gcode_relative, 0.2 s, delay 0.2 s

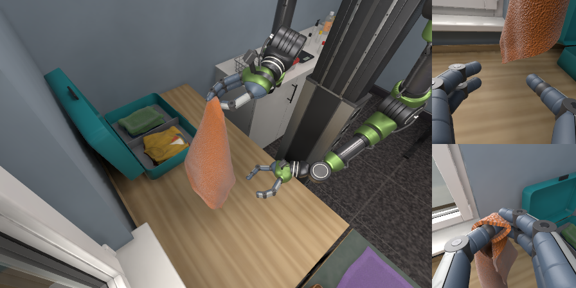R 533 -34 582, 85 -38 -37, -37 -93 9, 0, tips 0 -6 145, 12 2 147, -12 2 146. L 414 83 203, 94 -23 -27, -23 -97 0, 58, tips 0 38 146, 12 -37 147, -12 -37 147. Base. Camera 805 310 942, -41 -49 -77, -79 61 3

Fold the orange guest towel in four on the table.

T1 G91 G1 X-0.1 Y0.0 Z1.2 A-0.2 B0.1 C-0.3 S0.0
T2 G91 G1 X0.2 Y0.4 Z0.4 A-0.1 B-0.1 C0.1 S58.4
